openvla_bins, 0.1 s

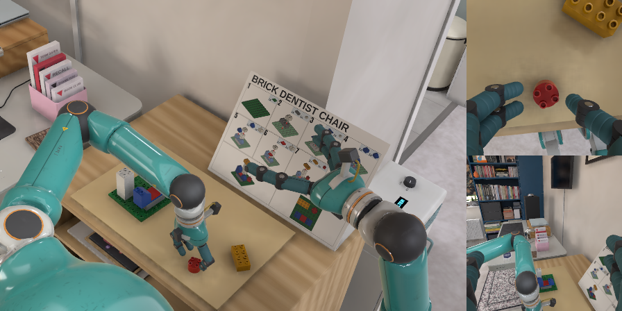R 92 -5 977, -62 -52 59, 79 -38 49, 126, tips 0 -75 146, 12 74 147, -12 74 147. L -90 232 1364, 1 68 73, 66 55 -52, 45, tips 0 32 145, 12 -30 147, -12 -30 146. Base. Camera 1140, 9 -74 -67

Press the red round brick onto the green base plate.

128 128 128 128 128 128 255 128 128 128 128 128 128 128 128 128 127 132 132 128 128 128 91 128 128 128 128 128 128 128 128 128 128 128 128
